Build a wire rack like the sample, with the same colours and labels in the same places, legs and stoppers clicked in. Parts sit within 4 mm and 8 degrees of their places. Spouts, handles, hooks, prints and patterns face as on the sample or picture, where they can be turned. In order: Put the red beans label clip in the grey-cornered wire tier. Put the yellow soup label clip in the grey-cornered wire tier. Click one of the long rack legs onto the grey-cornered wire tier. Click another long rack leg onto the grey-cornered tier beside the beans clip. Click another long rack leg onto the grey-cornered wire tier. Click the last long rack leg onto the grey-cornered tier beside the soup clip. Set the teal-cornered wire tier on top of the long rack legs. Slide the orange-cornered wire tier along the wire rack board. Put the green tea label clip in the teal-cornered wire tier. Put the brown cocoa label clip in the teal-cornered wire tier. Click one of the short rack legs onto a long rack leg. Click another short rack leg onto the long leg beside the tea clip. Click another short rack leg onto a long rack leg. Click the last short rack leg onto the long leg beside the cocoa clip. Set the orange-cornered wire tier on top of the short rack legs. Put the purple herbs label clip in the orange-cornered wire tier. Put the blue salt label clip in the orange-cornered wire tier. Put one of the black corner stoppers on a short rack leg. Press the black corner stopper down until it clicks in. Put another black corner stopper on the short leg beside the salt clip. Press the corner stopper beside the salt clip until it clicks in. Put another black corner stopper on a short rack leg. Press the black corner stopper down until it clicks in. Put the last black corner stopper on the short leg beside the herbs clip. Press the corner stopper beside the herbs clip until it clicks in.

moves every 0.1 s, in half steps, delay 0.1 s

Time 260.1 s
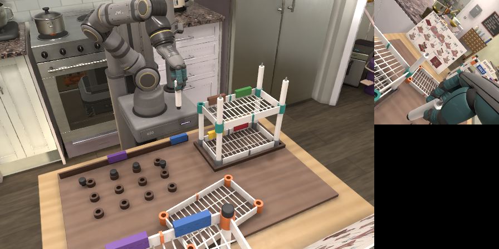C535 R495597442500600500551500414008t512527605i521548606m505548605e422577510

R584508558500486500500t504517494m500494497
R559530541
R533536522
R515526509
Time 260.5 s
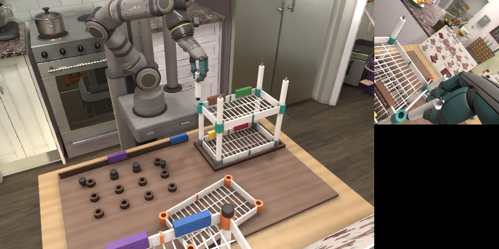C535 R506600451499600500556500417008t513527605i521548606m505548605e425575510

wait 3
R499500498
hold
hold
R498500497
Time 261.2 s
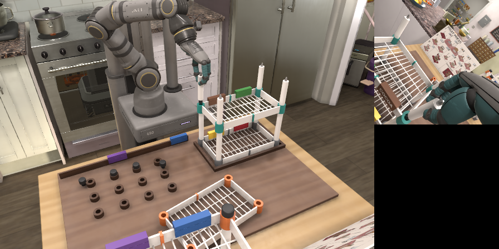C535 R507601451500600500556500417008t514527605i521548606m505548605e425575510

hold
hold
Ri496488495
hold
hold
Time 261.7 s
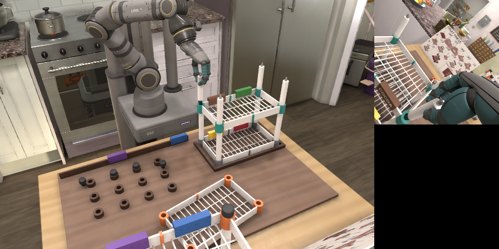C535 R506601451500600500556500417008t514527605i521548606m505548605e425575510

R500502500
R501504502501500497500
R501506502
R501506502
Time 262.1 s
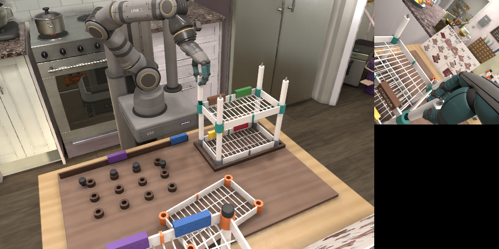C535 R507602451500600500556500417009t514527605i520549606m505548605e425576510

R500506500
R499508498
R499510498
R499512498
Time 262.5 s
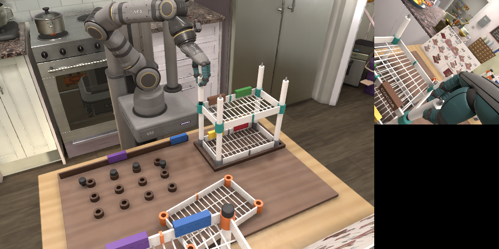C535 R507603451501600500556500417009t514527605i520549606m505548605e424576510

R501510497
R501506497
hold
Rt502517495m500495498
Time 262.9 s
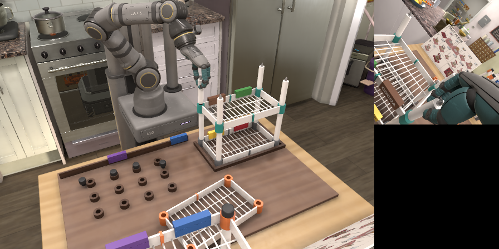C535 R507604451501600500556500417009t514527605i520549606m505548605e424576510

R500500500
hold
Rt502519493i498487495m500493497
R499504498t502523491i497485494m500492496
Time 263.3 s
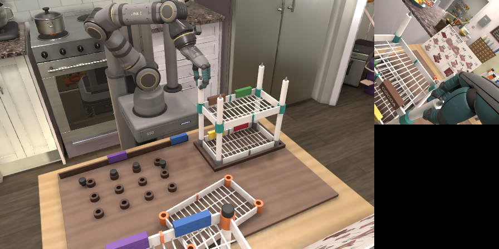C535 R507605451501600500556500417009t513527605i520549606m505548605e424576510

R499510498m499491496
R499514498t503523491m499491496
R500514500
R499516498
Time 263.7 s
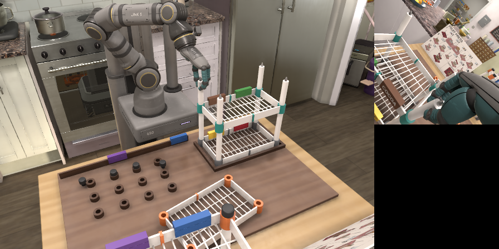C535 R507606451501600500556500417008t513527605i519549606m505548605e423576511

R499520498
R501524497
R501528497
R501532497t503523491i498486495m500490495
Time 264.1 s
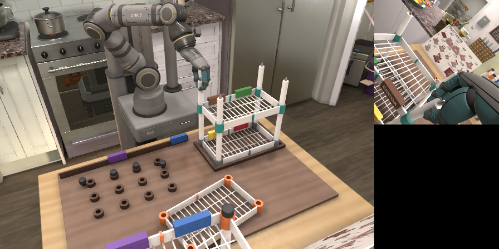C535 R507606451502600500556499417008t513528605i519549606m505548605e423576511

R501500497501500502500
hold
hold
hold
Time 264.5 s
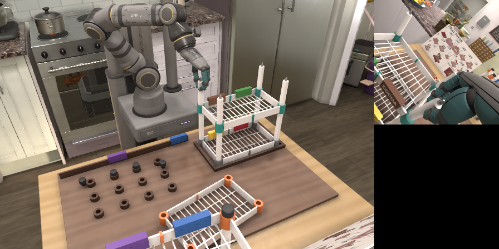C535 R507606451501600500556499417008t513527605i520549606m506548605e423576510

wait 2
Rt501512497i499493498m499495498
R500500500t500501500i500499500m500499500
Rt500499500i500501500m500501500
R499498498t500499500i499502500m500502500
Rt500498500i499502500m500503500
R501494497t500498500i499503500m500503500
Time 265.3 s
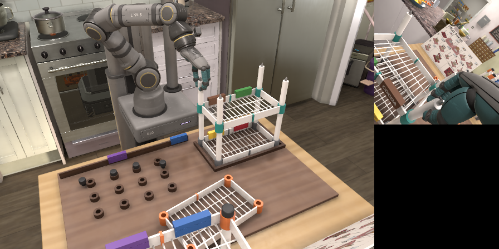C535 R507606451501600500556499417012t513525605i520551607m506549606e423576511

R502482499t500493499i500510498m500509499
R501466497i500508499m500508500
R493452488t500496499
R485448472t500499500i500501500
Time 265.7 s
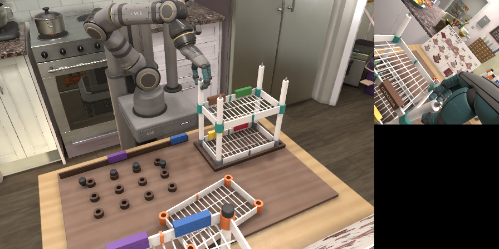C535 R507604451501600500556499417024t513520605i520558605m506557605e424576510

R479462447
R477486422
R481522403
R485552391
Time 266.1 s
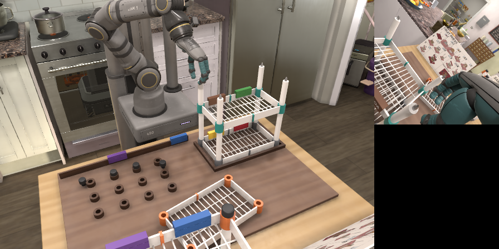C535 R504597445501600500556500417027t513519605i520559605m506559606e426575508

R494576390
R500588391498498501500
R505596395
R504598398498498501500
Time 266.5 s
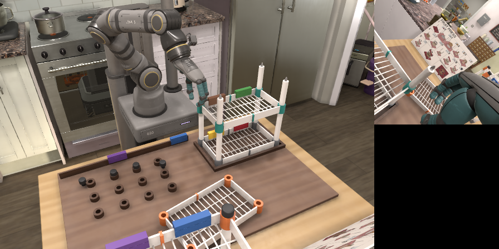C535 R503607428501600501557500418027t513519605i520559605m506559606e430577500

R505602400
R504602401
R505606402e518556420
R504606405500498500500
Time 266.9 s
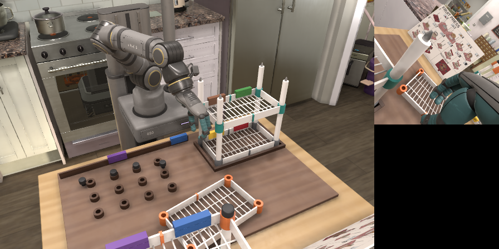C535 R504622411500600500557500418027t513519605i520559605m506559606e434582489

R502608413
R501604423
R501592445498500501500
R500572467
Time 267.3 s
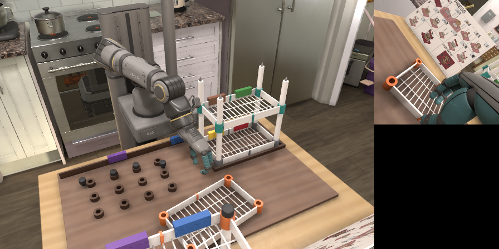C535 R504641396500600501558501419027t513519605i520559605m506559606e438594475

R499544484
R498522494
hold
hold
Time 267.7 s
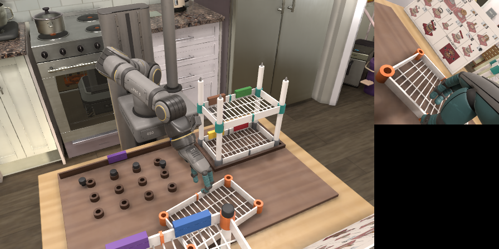C535 R504649392500600500558501419027t513519605i520559605m506559606e439596474

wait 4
R501498502
hold
hold
hold
